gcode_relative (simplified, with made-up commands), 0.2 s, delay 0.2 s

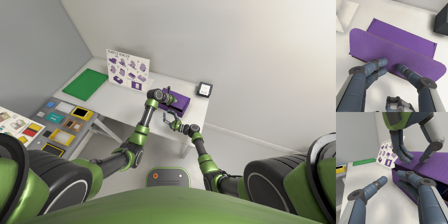R 540 8 124, 83 56 -3, 56 -83 0, 19, tips 0 -19 145, 12 18 146, -12 18 147. L 634 -14 153, 49 -9 -87, -17 -99 0, 20, tips 0 19 145, 12 -18 146, -12 -18 146. Base. Head 0 60. Camera 100 0 906, 50 0 -87, 0 -100 0

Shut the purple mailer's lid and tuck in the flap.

T1 G91 G1 X-7.5 Y-4.1 Z7.6 A0.0 B0.0 C0.0 S19.5
T2 G91 G1 X-0.5 Y0.3 Z8.5 A0.0 B0.0 C0.0 S21.4
